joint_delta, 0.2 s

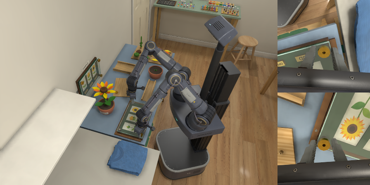R joints 35 54 51 102 -70 66 -127, 472 -204 52, 0 0 -100, 8 100 0, 34. L joints -47 61 -55 100 38 45 109, 473 130 53, 0 0 -100, 78 62 1, 35. Torso joints 498. Base. Camera 697 913 1335, -17 -67 -72, -98 22 2

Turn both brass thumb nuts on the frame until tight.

R500500500500500500500469 L500500500500500500500465 B500500500
